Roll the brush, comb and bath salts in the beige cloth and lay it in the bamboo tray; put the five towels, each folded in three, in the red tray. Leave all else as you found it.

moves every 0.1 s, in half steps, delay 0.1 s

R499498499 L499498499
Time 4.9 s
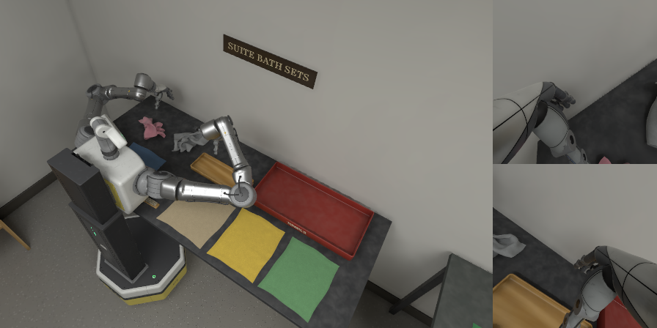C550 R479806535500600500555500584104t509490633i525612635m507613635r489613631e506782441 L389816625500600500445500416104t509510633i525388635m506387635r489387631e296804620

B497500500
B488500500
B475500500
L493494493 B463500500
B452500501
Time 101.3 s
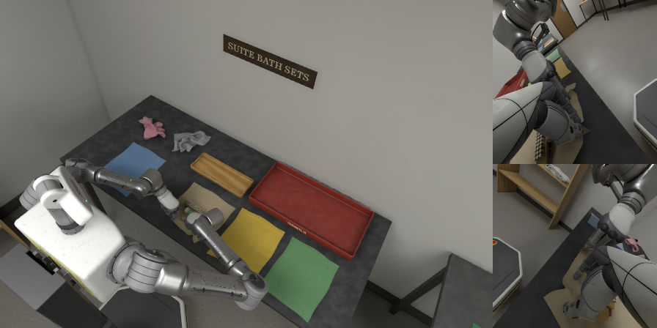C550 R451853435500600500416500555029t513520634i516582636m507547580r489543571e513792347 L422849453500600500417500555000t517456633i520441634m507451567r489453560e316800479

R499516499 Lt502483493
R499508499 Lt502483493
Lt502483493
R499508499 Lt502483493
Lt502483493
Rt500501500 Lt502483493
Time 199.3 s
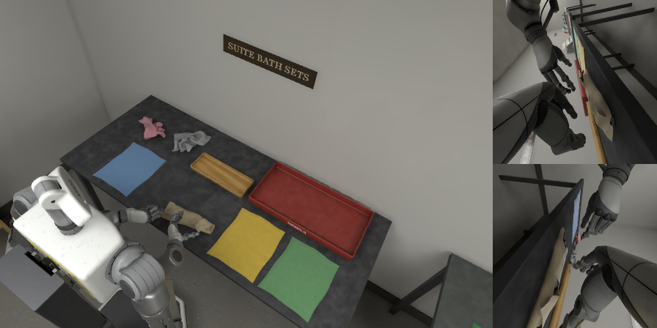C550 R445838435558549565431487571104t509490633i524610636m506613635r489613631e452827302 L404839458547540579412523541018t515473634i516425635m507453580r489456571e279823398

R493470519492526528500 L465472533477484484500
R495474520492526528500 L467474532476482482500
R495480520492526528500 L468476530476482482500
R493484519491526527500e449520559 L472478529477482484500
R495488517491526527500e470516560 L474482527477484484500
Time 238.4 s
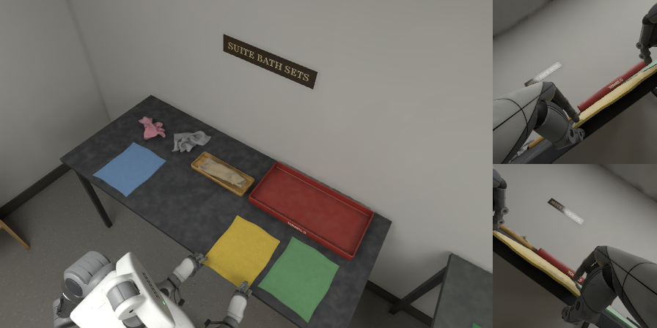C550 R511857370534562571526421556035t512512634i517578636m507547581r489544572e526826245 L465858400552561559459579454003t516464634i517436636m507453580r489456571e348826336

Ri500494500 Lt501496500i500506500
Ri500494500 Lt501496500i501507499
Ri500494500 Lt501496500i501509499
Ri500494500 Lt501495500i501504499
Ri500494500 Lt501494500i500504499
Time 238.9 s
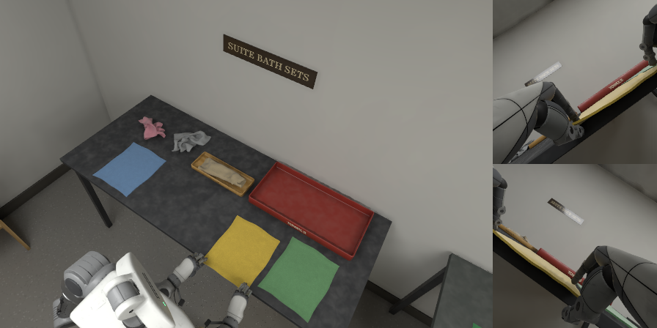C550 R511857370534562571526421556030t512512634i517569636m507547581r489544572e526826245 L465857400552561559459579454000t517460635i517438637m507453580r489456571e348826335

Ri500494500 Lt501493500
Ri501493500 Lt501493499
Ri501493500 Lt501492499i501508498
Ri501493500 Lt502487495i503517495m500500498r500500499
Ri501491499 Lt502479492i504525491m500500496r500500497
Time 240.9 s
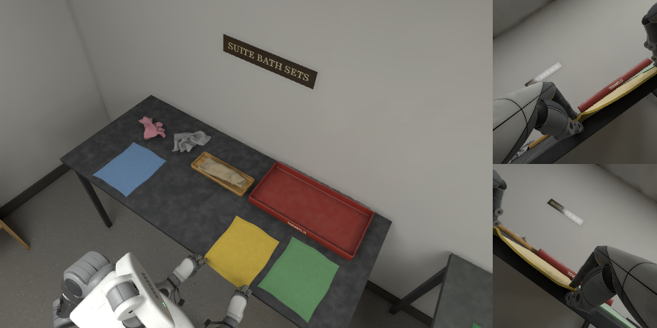C550 R511857370534561571526421555000t516536634i518558636m507547580r489544572e526826245 L465857400552561559459579455000t518455635i517440637m507452568r489453560e348826336

Rt501505500 Lt503476490
Rt501506500 Lt503476490
Lt503476490
Rt501507499 Lt503476490
Rt501505499i501495499 Lt503476490
Rt501513496i502487496m500500498r500500498 Lt503476490
Rt502520493i504478492m500500496r500500497 Lt503476490
R500500500t503524491i505474489r500500497 L499500499t503476490
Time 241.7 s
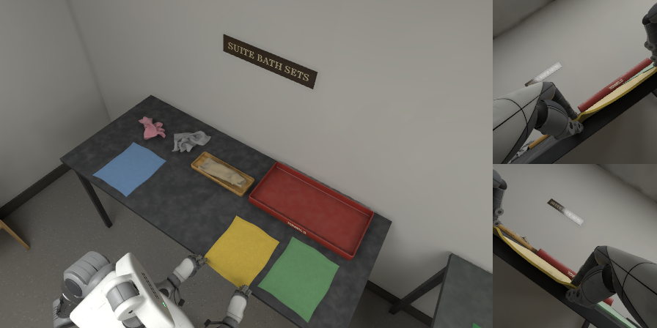C550 R511857370534561571526421556000t517540635i518559637m507547580r489544571e526826245 L465857400552561559459579455000t518455635i517440637m507452568r489453560e348826336

R499492499t503524491m500500497r500500497 L499492499t503476490e501500482
R500482497499500501500t503524491m500500497r500500497 L497482497497500500500t503476490e502500474
R498472496t503524491m500500497r500500497 L496470496t503476490e501498470
R498460496499500501500t503524491m500500497r500500497 L498460496497498503500t503476490e506500462
R500450500496500502500t503524491m500500497r500501497 L501450501496498504500t503476490e520502444
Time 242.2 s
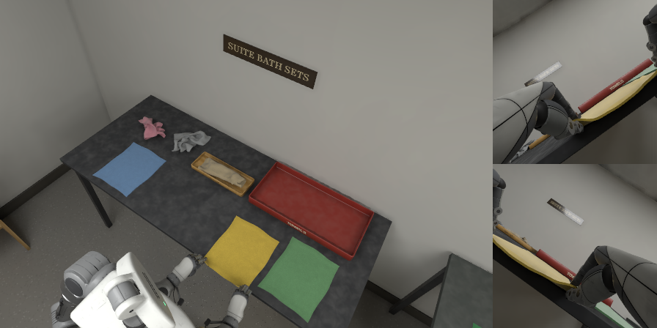C550 R511853369534562571527422556000t517540635i518558636m507547574r489544566e526826243 L465853400552562558459578453000t518455635i517440637m507452568r489453560e349826329

R504448507494500503500t503524491m500500497r500501497 L504448507496500504500t503477490e537506430
R507456513494500503500t503524491m500500497r500501497 L507454513496500504500t503477491e553508424
R510464515496500502500t503524491m500500497 L510462515496500504500t503477491e568510426
R510466518496500502500t503524491m500501498r500501498 L512464517497500503500t503477491e573508435
R515462525494500503500t503524491m500501498 L515456525499498501500t503477490e527514515
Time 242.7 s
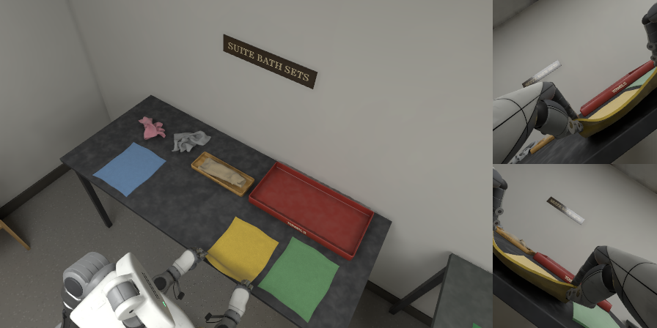C550 R513842372532567567528426560000t517540635i518558636m507547569r489545561e525826244 L467842402549567555455574450000t518453635i517440637m507452568r489453560e363828311

R522452532493502504500t503524491m500501499r500502499 L522450535496498504500t503477490e480518608
R524448539492502503500t503524491 L525452540492500509500t503477490i505527489e475518645
R524448542492500503500t503524490i505475489 L525456540492500509500t503477490e496514632
R525452540492500503500t503524490 L526454536492498509500t503477490
R526452539492500503500t503524491 L529454536493498510500t503477490
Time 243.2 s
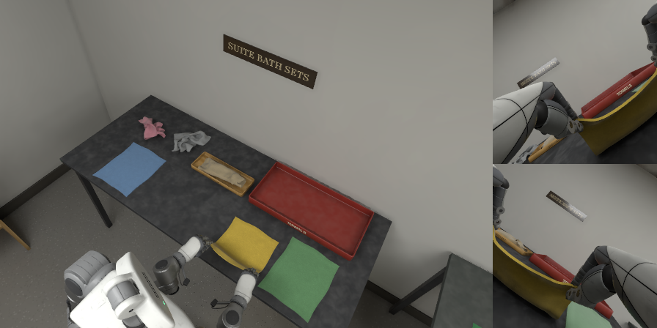C550 R519830381529572562531431566000t517540635i518557636m507548568r489547560e529828256 L473830412546572551452569446000t518454635i517440637m507452568r489453560e361832340

R528454540492500503500t503524491 L529454539495500509500t503477490
R529456545490500504500t503524491 L529456545493500507500t503477490
R528460543490500504500t503524491 L529460545492500506500t503477490
R525466540492500503500t503524491e534488563 L528466540494500506500t503476490e540492583
R523472533494502503500t503524491e530486553 L522472535496500504500t503476490
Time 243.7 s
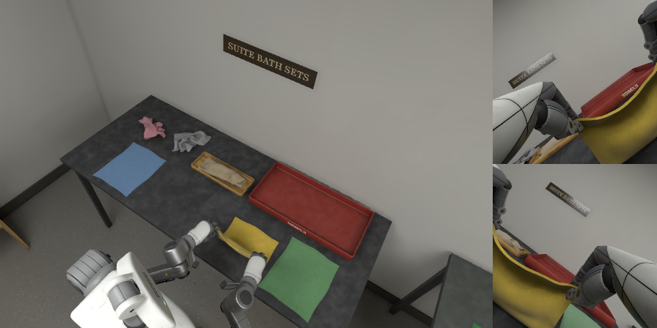C550 R526821392527578556533438571000t517540635i518557636m507548568r489547560e536828270 L480821422542578547449563441000t518454635i517441637m507452568r489453560e370833360

R519478526t503524491 L516478527496500504500t503476490
R513484518497500500500t503524490 L512484520t503476490
R510488512497500500500t503524490 L509488514499500501500t503476490
R506492508t503524490 L504492507t503476490
Rt503524491 L501496501t503476490
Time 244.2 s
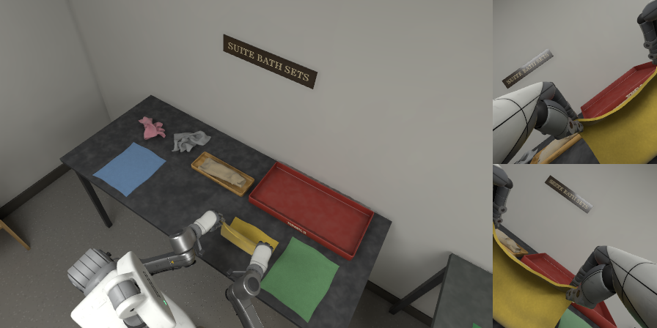C550 R530816399526581553534441573000t517540635i518557636m507548568r489547560e541825279 L484816429539581544446559440000t518454635i517441637m507452568r489453560e376831372

Rt503524491 Lt503476490
Rt503524491 Lt503476490
Rt503524491 Lt503476490
Rt503524491 Lt503476490
Rt503524491 Lt503476490
Rt503524491 Lt503476490
Rt503524491 Lt503476490
Rt503524491 Lt503476490
Rt503524491 Lt503476490
Rt503524491 Lt503476490
Rt503524490 Lt503476490
Rt503524490 Lt503476490
Rt503524491 Lt503476490
Rt503525491 Lt503476490
Rt503525491 Lt503476490
Rt503525490 Lt503476490
Rt503524490 Lt503476490
Rt503524490 Lt503476490
Rt503524490 Lt503476490
Rt503524491 Lt503476490
Rt503524491 Lt503476490
Rt503524491 Lt503476490
Rt503524491 Lt503476490
Rt503525491 Lt503476490
Rt503525491 Lt503476490
Rt503524490 Lt503476490
Rt503524490 Lt503476490
Rt503524490 Lt503476490
Rt503524491 Lt503476490
Rt503524491 Lt503476490
Rt503524491 Lt503476490
Rt503524491 Lt503476490
Rt503524491 Lt503476490
Rt503524491 Lt503476490
Rt503524491 Lt503476490
Rt503524491 Lt503476490
Rt503524491 Lt503476490
Rt503524491 Lt503476490
Rt503524491 Lt503476490
Rt503524491 Lt503476490
Rt503524491 Lt503476490
Rt503524491 Lt503476490
Rt503524491 Lt503476490
Rt503524491 Lt503476490
Rt503524491 Lt503476490
Rt503524491 Lt503476490
Rt503524491 Lt503476490
Rt503524491 Lt503476490
R501494501t503524491 L500492503t503476490
R504486507t503524491 L504486507499500501500t503476490
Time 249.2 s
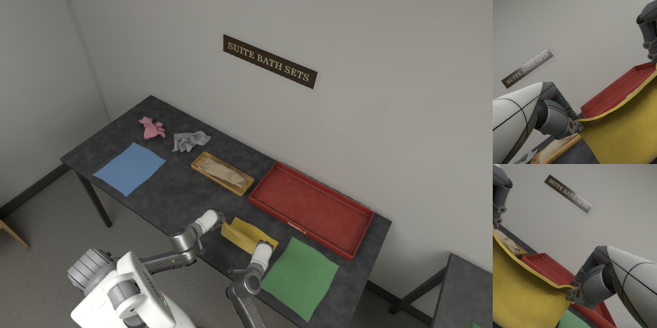C550 R531815399526581553535441573000t517540635i518557636m507548568r489547560e541825280 L485816429539581544446559440000t518454635i517441637m507452568r489453560e376830373

R507478513499500501500t503524491 L509478514t503476490
R512470517t503524491 L510472518499500501500t503476490
R518460525497500500500t503524491 L515460525499500501500t503476490
R522450529496500502500t503524491e532474556 L519450532497500503500t503476490
R526442536t503524491e537466563 L524442539497498503500t503476490
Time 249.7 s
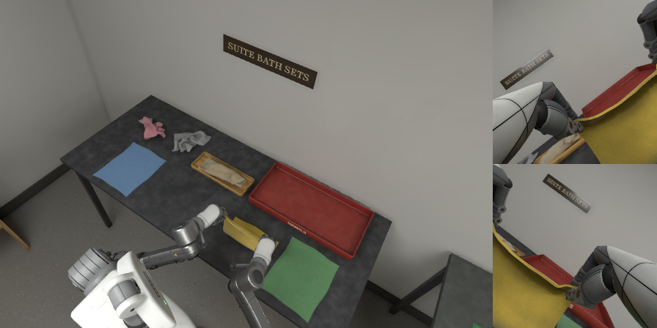C550 R534808404525582552535443574000t517540635i518557636m507548568r489547560e546821290 L488808435538582543446557439000t518454635i517441637m507452568r489453560e383827383

R529438539496500502500t503524491 L526438542497498503500t503476490
R532436542496500502500t503524491 L529436542497500503500t503476490
R531434540496500502500t503524491 L529434542497500503500t503476490
R531434540t503524491 L529434542497500503500t503476490
R532434542499500501500t503524491 L531434540497500503500t503476490e550448564
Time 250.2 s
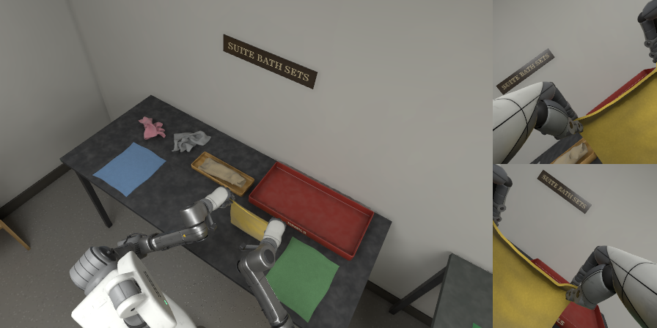C550 R541794414523584549536446576000t517539635i518557636m507548568r489547560e553813303 L495794445536584541445554437000t518454635i517441637m507452568r489453560e394820397

R532436542496500502500t503524491 L532436542497500503500t503476490
R533438540t503524491e528446552 L535440542t503476490
R539444537499500501500t503524490e526448542 L539444537499500501500t503476490
R546448533t503524490 L545446534t503476490
R553452528500500500500t503525490 L553450528500500500500t503476490
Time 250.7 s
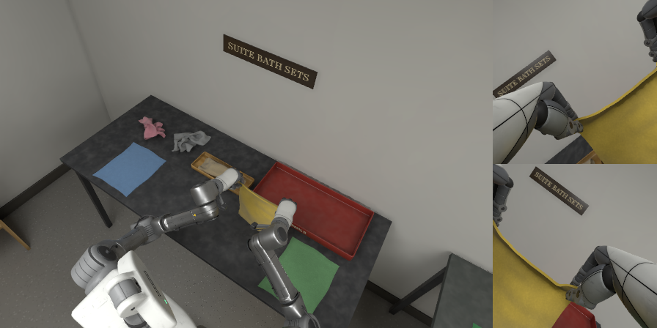C550 R550779426522586546537449578000t517539635i518557636m507548568r489547560e559800317 L504779457534586538443551435000t518454635i517441637m507452568r489453560e407807411

R560456524t503525491 L559456523500500500500t503476490
R560462518500500500500t503525491 L558462517t503476490
R555468511t503525491 L555470511500500500500t503476490
R545476507500500500500t503524490 L547476509t503476490
R538482503t503524490 L537482505t503476490
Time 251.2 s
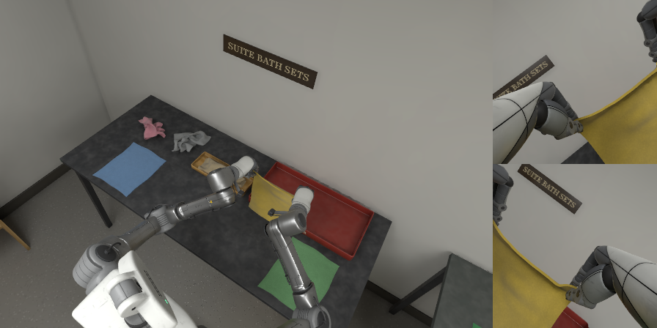C550 R567768433521587545537450578000t517540635i518557636m507548568r489547560e566789321 L520768463533587537443550435000t518454635i517441637m507452568r489453560e425794417

R527486504t503524490 L526488502t503476490
R518488501t503524490 L518492501t503476490
R508492500t503525491 L508494500t503476490
Rt503525491 Lt503476490
Rt503525491 Lt503476490
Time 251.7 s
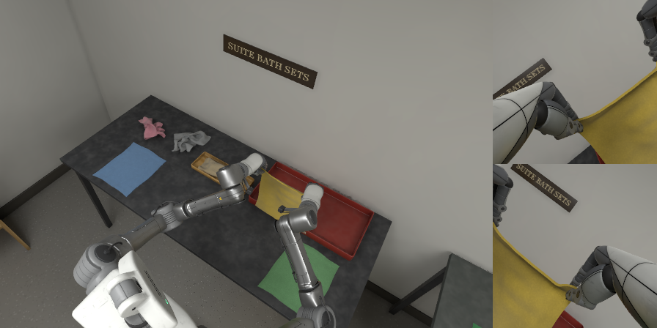C550 R573766434521587545537450578000t517539635i518557636m507548568r489547560e568786321 L526766464533587538443550435000t518454635i517441637m507452568r489453560e429792418

Rt503524490 Lt503476490
Rt503524490 L499498499t503476490
Rt503524490 Lt503476490
Rt503524490 Lt503476490
R499498499t503524491 Lt503476490 B501499500
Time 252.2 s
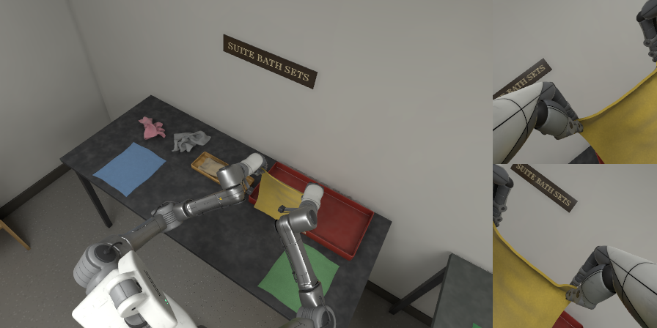C550 R573766434522587545537450578000t517539635i518557636m507548568r489547560e568786321 L526766464533587538443550435000t518454635i517441637m507452568r489453560e429792418

Rt503525491 Lt503476490 B507493500
Rt503525491 Lt503476490 B515484500
Rt503525490 Lt503476490 B524475499
Rt503524490 Lt503476490 B532467499
Rt503524490 Lt503476490 B538461499
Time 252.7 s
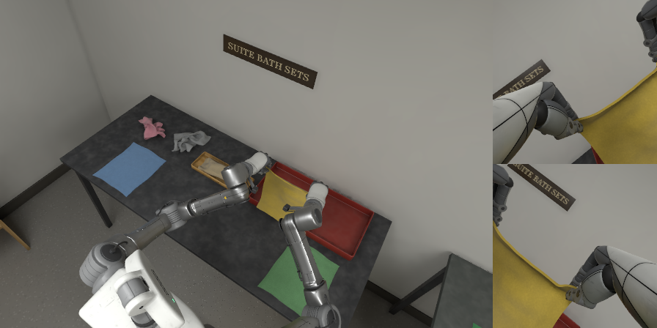C550 R583765436522586545537450578000t517540635i518557636m507548568r489547560e581786323 L536766466534586538443550435000t518454635i517441637m507452568r489453560e442792420

Rt503524490 Lt503476490 B543456499
Rt503524490 Lt503476490 B545453499
Rt503525491 Lt503476490 B546453499
Rt503525491 Lt503476490 B544455499
Rt503525491 Lt503476490 B541458499
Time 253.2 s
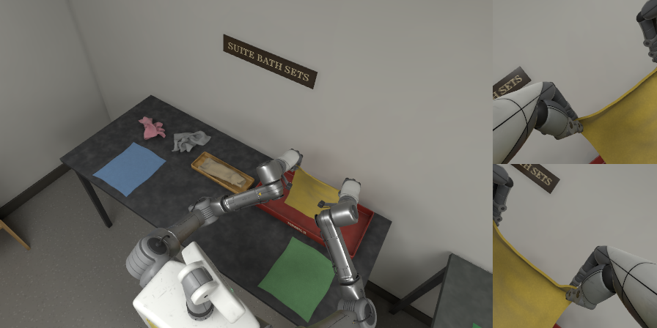C550 R616766441522587545537450578000t517539635i518557636m507548568r489547560e613786329 L570766472533587538442550435000t518454635i517441637m507452568r489453560e475792426

Rt503524490 Lt503476490 B535463499
Rt503524490 Lt503476490 B528470499
Rt503524490 Lt503476490 B520479499
Rt503524490 Lt503476490 B512489500
Rt503525491 Lt503476490
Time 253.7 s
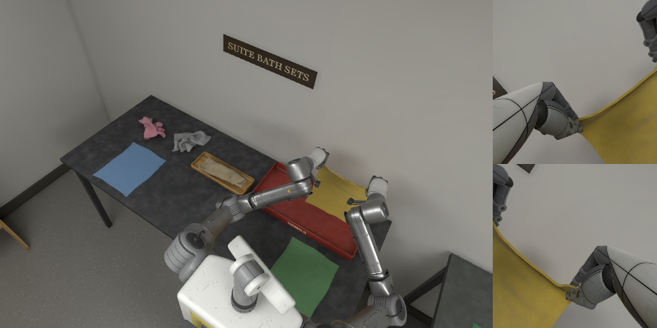C550 R638766445522587545538450578000t517539635i518557636m507548568r489547560e631786332 L592766476533587538442550436000t518454635i517441637m507452568r489453560e493792430

Rt503525491 Lt503476490
Rt503525491 Lt503476490
Rt503524490 Lt503476490
Rt503524490 Lt503476490
Rt503524490 Lt503476490
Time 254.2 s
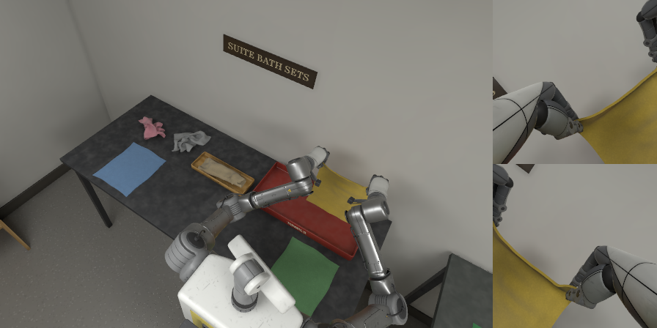C550 R638765445522586545537450578000t517540635i518557636m507548568r489547560e632786332 L592766476534586538442550436000t518454635i517441637m507452568r489453560e494792430

Rt503524490 Lt503476490
Rt503524491 Lt503476490
Rt503525491 Lt503476490
Rt503525491 Lt503476490
Rt503525490 Lt503476490
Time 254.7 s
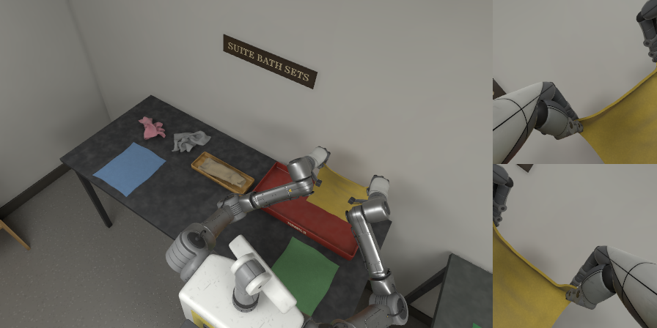C550 R638766445522586545537450578000t517539635i518557636m507548568r489547560e632786332 L592766476533586537442550436000t518454635i517441637m507452568r489453560e494792430

Rt503524490 Lt503476490
Rt503524490 Lt503476490
Rt503524490 Lt503476490
Rt503524491 Lt503476490
Rt503525491 Lt503476490
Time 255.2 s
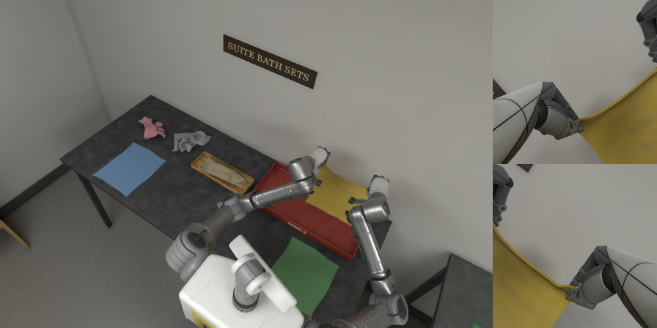C550 R638766445522587545537450578000t517539635i518557636m507548568r489547560e632786332 L592766476533586537442550436000t518454635i517441637m507452568r489453560e494792430

Rt503525491 Lt503476490
Rt503525490 Lt503476490
Rt503524490 Lt503476490
Rt503524490 Lt503476490
Rt503524490 Lt503476490
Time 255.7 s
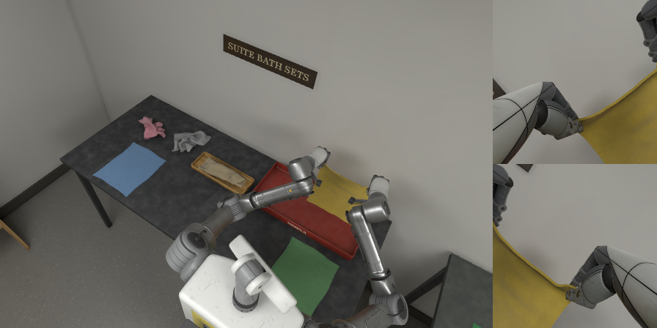C550 R638766445522587545537450578000t517540635i518557636m507548568r489547560e632786332 L592766476533586537442550436000t518454635i517441637m507452568r489453560e494792430

Rt503524490 Lt503476490
Rt503525491 Lt503476490
Rt503525491 Lt503476490
Rt503525491 Lt503476490
Rt503524490 Lt503476490
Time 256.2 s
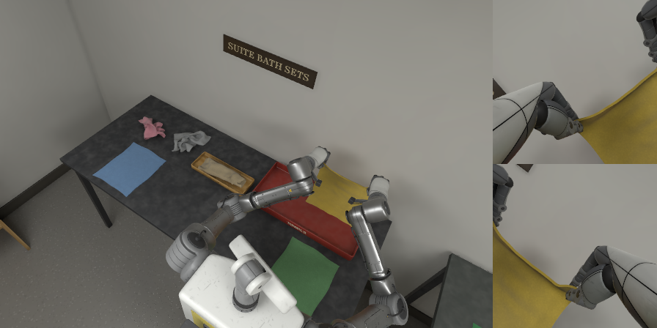C550 R638766445522587545537450578000t517540635i518557636m507548568r489547560e632786332 L592766476533586537442550436000t518454635i517441637m507452568r489453560e494792430

Rt503524490 Lt503476490
Rt503524490 Lt503476490
Rt503524490 Lt503476490
Rt503524491 Lt503476490
Rt503525491 Lt503476490
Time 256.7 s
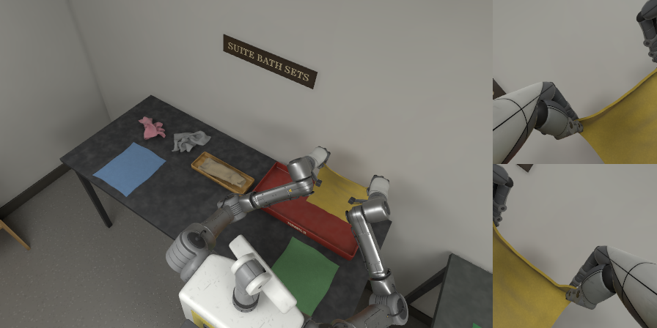C550 R638766445522587545537450578000t517539635i518557636m507548568r489547560e632786332 L592766476533586537442550436000t518454635i517441637m507452568r489453560e494792430

Rt503525491 Lt503476490
Rt503525490 Lt503476490
Rt503524490 Lt503476490
Rt503524490 Lt503476490
Rt503524490 Lt503476490
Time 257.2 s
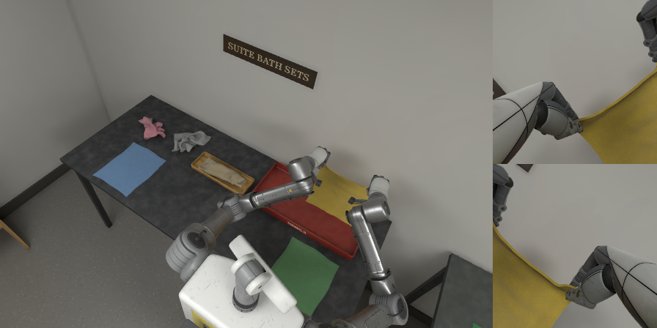C550 R638766445522587545537450578000t517540635i518557636m507548568r489547560e632786332 L592766476533586537442550436000t518454635i517441637m507452568r489453560e494792430

Rt503524491 Lt503476490
Rt503524491 Lt503476490
Rt503525491 Lt503476490
Rt503525490 Lt503476490
Rt503525490 Lt503476490
Rt503524490 Lt503476490
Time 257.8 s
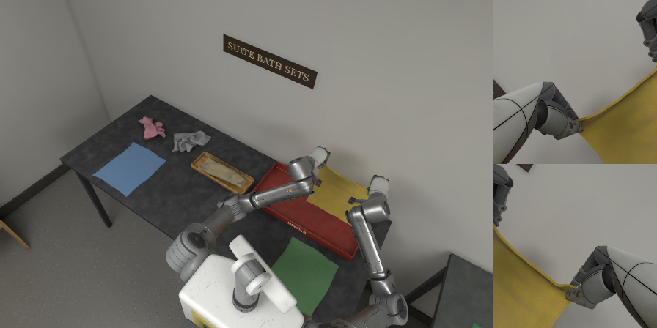C550 R638766445522587545537450578000t517540635i518557636m507548568r489547560e632786332 L592766476533586537442550436000t518454635i517441637m507452568r489453560e494792430

Rt503524490 Lt503476490
Rt503524490 Lt503476490
Rt503524491 Lt503476490
Rt503525491 Lt503476490
Rt503525491 Lt503476490
Rt503525490 Lt503476490
Rt503524490 Lt503476490
Rt503524490 Lt503476490
Rt503524490 Lt503476490
Rt503524491 Lt503476490
Rt503524491 Lt503476490
Rt503524491 Lt503476490
Rt503525490 Lt503476490
Rt503525490 Lt503476490
Rt503525490 Lt503476490
Rt503525491 Lt503476490
Rt503525491 Lt503476490
Rt503524490 Lt503476490
Rt503524490 Lt503476490
R500498500t503524490 L500498500t503476490
R504498501t503524491 L504498501t503476490
R510498504t503524491 L510498504t503476490
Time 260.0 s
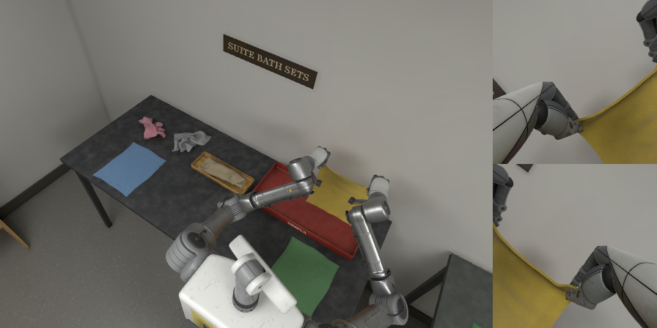C550 R639766445522587545537450578000t517539635i518557636m507548568r489547560e632786332 L592766477533586537442550436000t518454635i517441637m507452568r489453560e494791430

R519498507t503524491 L517498508t503476490
R526498511t503525491 L526498511t503476490
R533498515t503525490 L531498513t503476490
R537498519t503525490 L536500518t503476490
R539500520t503524490 L537500519t503476490
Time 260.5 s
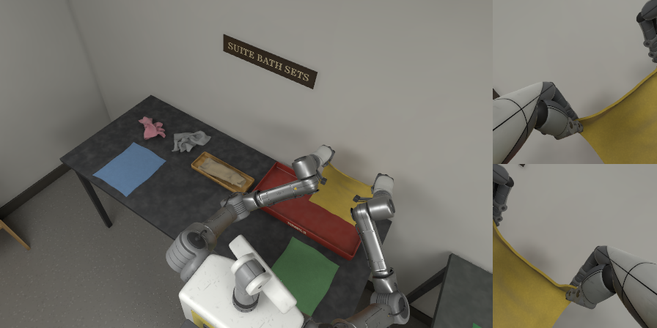C550 R645766448522587545538450578000t517540635i518557636m507548568r489547560e633785333 L598766479533587537442550435000t518454635i517441637m507452568r489453560e498789430

R539502520t503524490 L536500520t503476490
R536502520t503524490 L534500522t503476490
R532502522t503525491 L530502523t503476490
R527504523t503525491 L527504523t503476490
R526508525t503525491 L526508525t503476490
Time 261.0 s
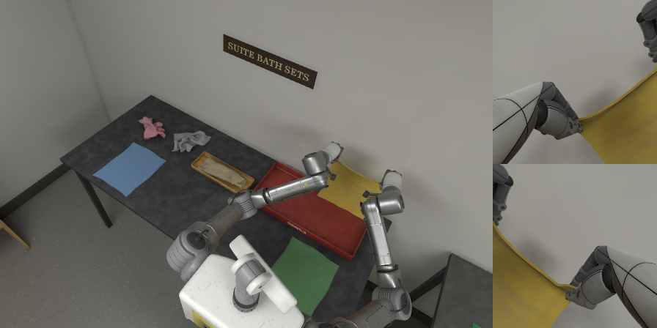C550 R656767455522587545537450578000t517539635i518557636m507548568r489547560e634780337 L609767486533587537442550435000t518454635i517441637m507452568r489453560e506782430

R523514525t503524490 L526514525t503476490
R523520525t503524490 L523522525t503476490
R522526524t503524490 L522526524t503476490e513484501
R520530522t503524490 L520530522t503476490e506480508
R516530521t503524491 L515530522t503476490e504480510
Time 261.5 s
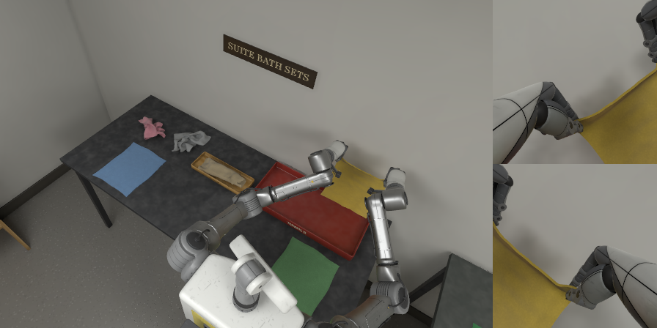C550 R662772461522587545537450578000t517539635i518557636m507548568r489547560e632779340 L616772492533587537442550435000t518454635i517441637m507452568r489453560e510779429

R513526518t503525491 L510526518t503476490
R509520514t503525491 L507522513t503476490
R506516508t503525490 L506518508t503476490
R502510504t503524490 L503512506t503476490
R500504503t503524490 L500504503t503476490
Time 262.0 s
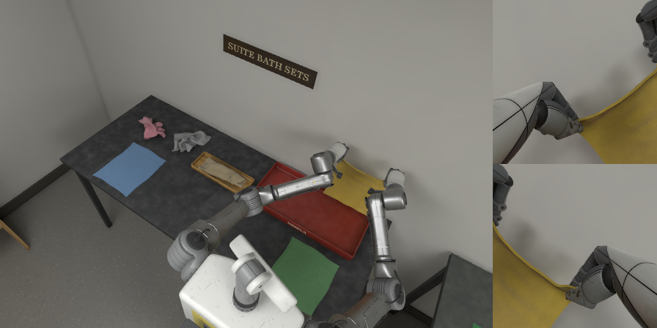C550 R666779466522587545537450578000t517540635i518557636m507548568r489547560e630780342 L620779497533587537442550435000t518454635i517441637m507452568r489453560e511777430

Rt503524490 Lt503476490
Rt503524491 Lt503476490
Rt503524491 L496498499t503476490
Rt503524491 Lt503476490
Rt503524491 Lt503476490
